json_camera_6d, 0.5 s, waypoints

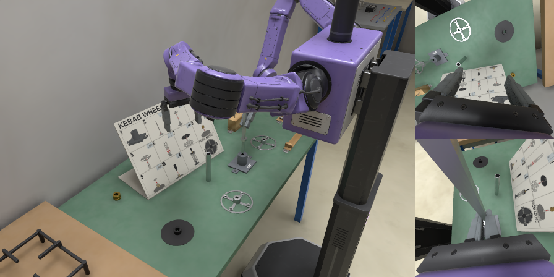R 144 -57 1312, -38 92 -11, -84 -30 46, 10. L -77 -49 1064, 0 84 55, -90 24 -37, 94. Base. Camera 865, 0 -84 -55
{"right": {"position": [0.144, -0.057, 1.312], "rotation": [-0.390, -0.263, -0.882, -0.838, -0.296, 0.459], "gripper": 0.010}, "left": {"position": [-0.077, -0.049, 1.064], "rotation": [0.442, 0.488, -0.753, -0.897, 0.242, -0.369], "gripper": 0.094}, "base": [0.000, 0.000, 0.000]}

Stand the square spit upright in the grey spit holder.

{"right": {"position": [0.145, -0.044, 1.319], "rotation": [-0.390, -0.264, -0.882, -0.838, -0.296, 0.459], "gripper": 0.001}, "left": {"position": [-0.077, -0.049, 1.064], "rotation": [0.442, 0.489, -0.753, -0.897, 0.242, -0.369], "gripper": 0.094}, "base": [0.000, 0.000, 0.000]}
